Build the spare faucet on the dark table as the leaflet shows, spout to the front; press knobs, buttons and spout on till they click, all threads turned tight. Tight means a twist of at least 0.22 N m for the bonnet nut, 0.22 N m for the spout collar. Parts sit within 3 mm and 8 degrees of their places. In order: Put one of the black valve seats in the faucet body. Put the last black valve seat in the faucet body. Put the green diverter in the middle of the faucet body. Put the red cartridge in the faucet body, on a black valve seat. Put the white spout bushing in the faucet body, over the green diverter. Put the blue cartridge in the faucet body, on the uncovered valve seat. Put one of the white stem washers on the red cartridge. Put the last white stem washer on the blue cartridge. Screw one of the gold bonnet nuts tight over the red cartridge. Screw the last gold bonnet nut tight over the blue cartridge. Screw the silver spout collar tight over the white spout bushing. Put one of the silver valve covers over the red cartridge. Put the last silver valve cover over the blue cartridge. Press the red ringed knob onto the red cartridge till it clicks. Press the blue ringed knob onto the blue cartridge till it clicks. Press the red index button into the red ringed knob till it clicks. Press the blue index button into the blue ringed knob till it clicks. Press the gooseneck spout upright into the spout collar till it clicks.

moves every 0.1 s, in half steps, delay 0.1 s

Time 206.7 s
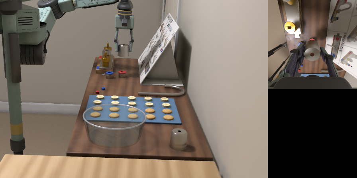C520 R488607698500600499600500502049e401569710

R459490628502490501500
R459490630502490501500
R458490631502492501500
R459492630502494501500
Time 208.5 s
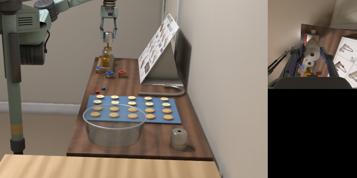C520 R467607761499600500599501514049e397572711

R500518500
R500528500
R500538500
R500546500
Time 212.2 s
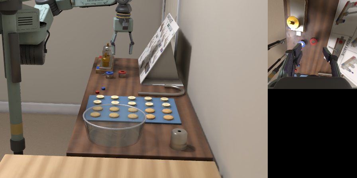C520 R488611689500600501599500514066e402565708

R540502368e580488484
R541502366e590494481
R540502368e602514481
R539502372e603510473
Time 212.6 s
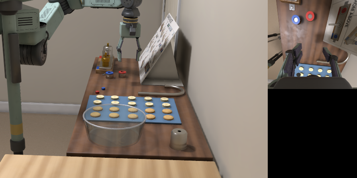C520 R496611662499600501599501514066e418561705

R538502369e601498459
R538502369e606508452
R540502370e608514445
R539504372e602506434
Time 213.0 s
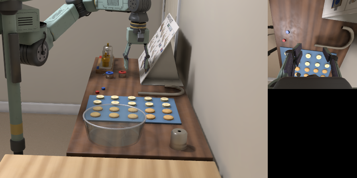C520 R504611635499600501599501514066e440563697

R539502372
R538500369499500497500
R540500368e586504407
R540502370e588524402
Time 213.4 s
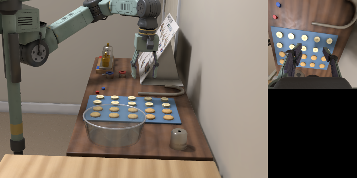C520 R512612608499600500599501514066e460562681

R539504372
R540502370
R540500370
R540502368
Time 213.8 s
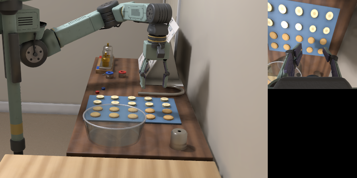C520 R520612581499600500599501514066e476565659

R540502368
R540502370
R541502372
R540506374
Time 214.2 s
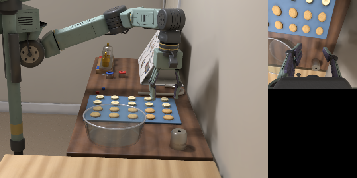C520 R527613554499600501599501514066e484566632

R537508384
R531512405
R525514430
R517520464
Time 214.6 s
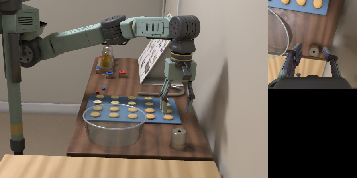C520 R534614530499600500599501514066e483571601

R510522484
R506516500
hold
hold
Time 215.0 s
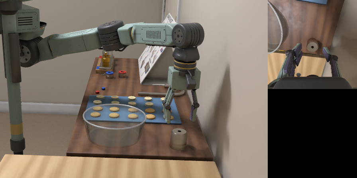C520 R536618525500600500599500514066e481574594

hold
hold
R501512496
R503524492
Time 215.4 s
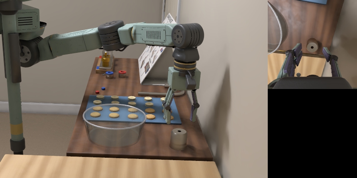C520 R536618525500600500599500514066e481573595

R503540492
R502546494
R501548496
R499546497
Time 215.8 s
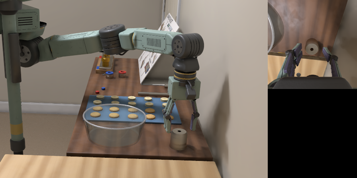C520 R537626524500600500599500514066e482577595

R500536500
R500524500
hold
hold
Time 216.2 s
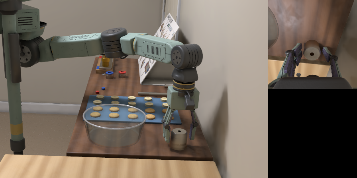C520 R537633523500600500599500514066e483580596

R502500501
R502500501500500500477
R500500500
hold
hold
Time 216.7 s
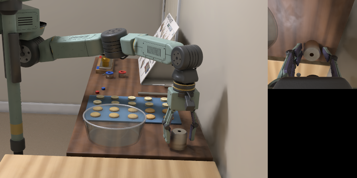C520 R537633523500600500599500514062e483581596

hold
hold
hold
hold
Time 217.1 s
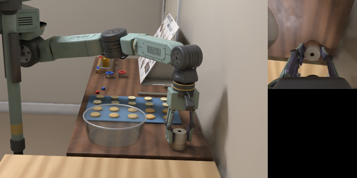C520 R537633523500600500599500514049e484580596

hold
hold
R500480500
R499456504
R495430515
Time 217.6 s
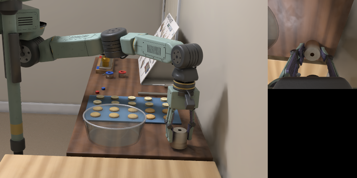C520 R537631523500600500599500514049e483580596

R487420530
R481422553e501446562
R472436573
R465456598
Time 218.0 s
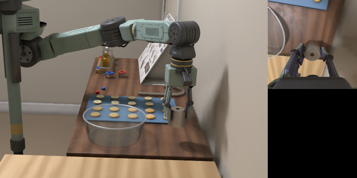C520 R534616531501600500599499514049e483571602

R458476613
R456488624
R452492629
R451492627
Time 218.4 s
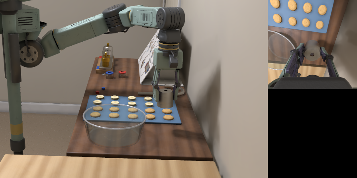C520 R526611555501600500599499514049e483564630

R454494626
R453494628
R452494629
R454494626
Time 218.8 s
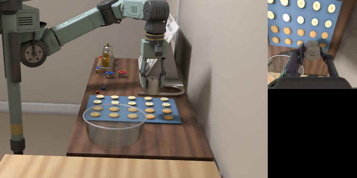C520 R516609581501600500599499514049e475561657

R454494626
R452492629
R453492628
R454494626
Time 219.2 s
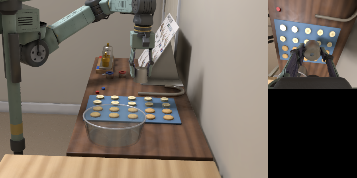C520 R506608606501600500599499514049e460561680

R453494628
R452494629
R454494630
R454494630
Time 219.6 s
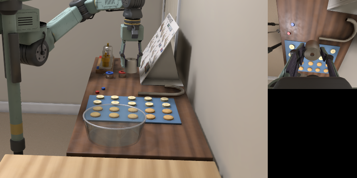C520 R497606632501600500599499514049e441565697

R454492630e388514547
R453492628e384500533
R454492626e388500524
R453494628e385492513
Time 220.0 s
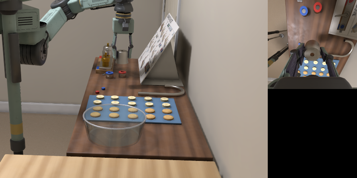C520 R487605658500600500599500514049e419569708

R453494628e395500508
R453494628e401490497
R456494624e415492494
R457494623e430502494
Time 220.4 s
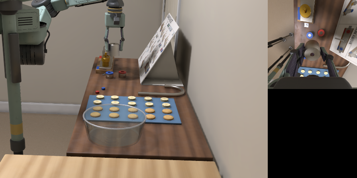C520 R477604685500600499599500514049e396568710

R457498616e443502493
R464504597e452490487
R473510575e465492490
R485516541
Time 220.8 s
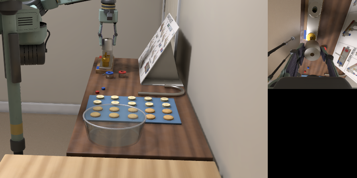C520 R469604707500600499599500514049e383568708

R493522519
R501514504
hold
hold
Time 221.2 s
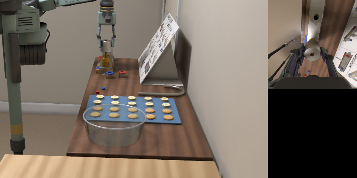C520 R468607711500600500599500514049e380569708

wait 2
R499502497
R499506497
R500512500
R500516500
R500528500
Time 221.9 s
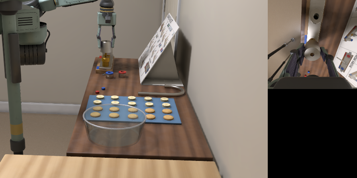C520 R468608710500600500599500514049e380569708

R500540500
R499546502
R500546500
R500546500
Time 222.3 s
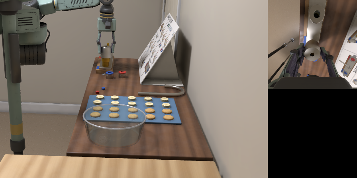C520 R468616710500600500599500514049e379573709

R500544500
R500534500
R500522500
R500510500
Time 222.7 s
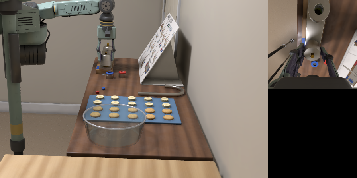C520 R468624711500600500599500514049e378577710

hold
hold
R500500500500500500513
hold
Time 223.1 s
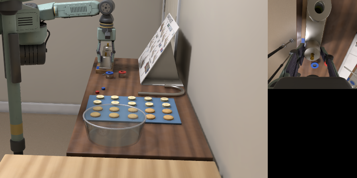C520 R468626711500600500599500514049e378578710

hold
hold
hold
hold
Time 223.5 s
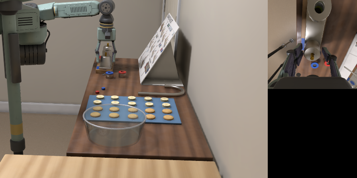C520 R468626710500600500599500514062e378578710

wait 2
R500482500
R500462500
R500444500
R501438498
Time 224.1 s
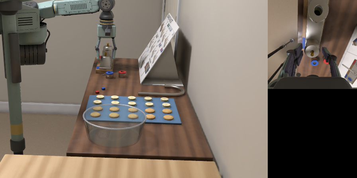C520 R468621710500600500599500514062e379576710

R507446492500506500500
R519458483500516500488
R539470467500532500500
R560476451500548500500
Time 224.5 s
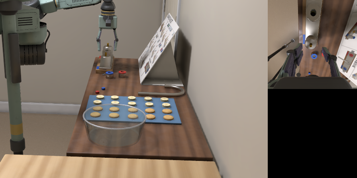C520 R470610708500600500600500506061e381571709

R566488445500556500500
R566498445500560500500
R555520453500560500500e561510507
R542540464500556500500e538498501
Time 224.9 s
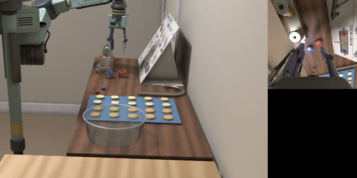C520 R483608697500600500594500467050e396571710

R530560475500546500500e521504501
R518568485500532500500
R506558494500518500500
R503542499
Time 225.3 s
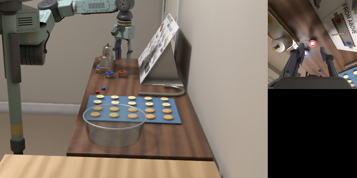C520 R489621693499600500581501441050e402573711

R500518500501500498500
hold
hold
R500500500
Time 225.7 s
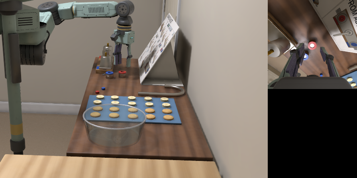C520 R489624693500600500580500440050e402576712

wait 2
R500516500
R498532499
R498550499
R500552500
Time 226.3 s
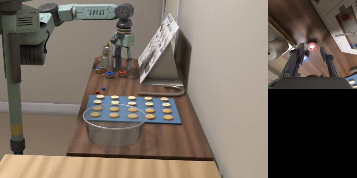C520 R489629692500600500580500440050e401577712

R500546500
R500530500
R500516500
hold
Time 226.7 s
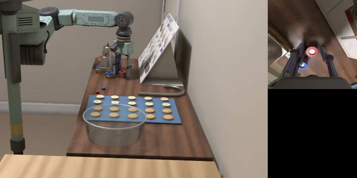C520 R489637692500600500580500440050e401582713

R500500500
R500500500500500500474
hold
hold
hold
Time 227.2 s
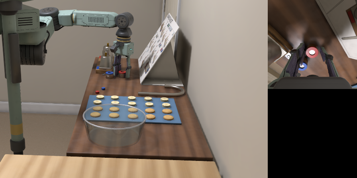C520 R489637692500600500580500440045e401582713

hold
hold
hold
hold
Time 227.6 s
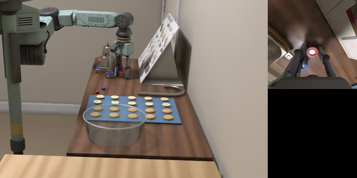C520 R489637692500600500580500440034e401582713

hold
hold
R499478502
R499456502500498500500
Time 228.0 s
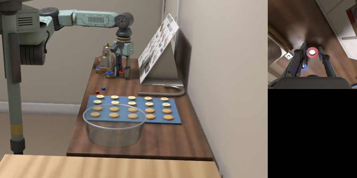C520 R489637692500600500580500440034e401582713

R497430508500494500500
R495416513500488500500
R490410528500482500500
R486420540500478500500
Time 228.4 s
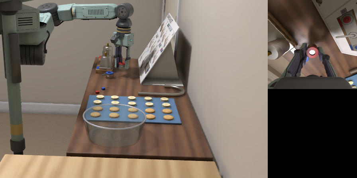C520 R488625694500600500583500444034e401576712

R483438553500474500500
R481452565500472500500
R476468581500472500500
R470480591500472500500
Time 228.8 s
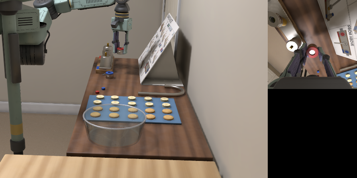C520 R485611704500600500591500459034e397570710

R465490604500472500500
R463494618502472501500
R459496630502470501500
R460498626502472501500
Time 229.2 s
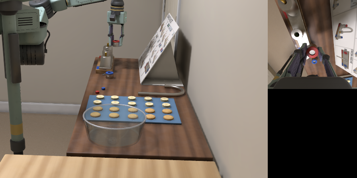C520 R478607726500600499598500478034e392569710

R461500622502474501500
R463502616502478501500
R471506596502484501500
R479510571
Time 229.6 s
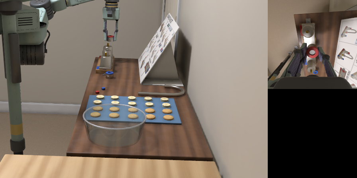C520 R470607751500600499600500497034e394571710

R490516541503496499500
R496520518
R501516504502500501500
hold
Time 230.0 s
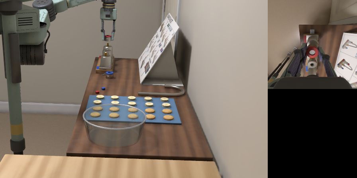C520 R467610761500600499600500501034e395572711

hold
hold
hold
R500502500
R500504500
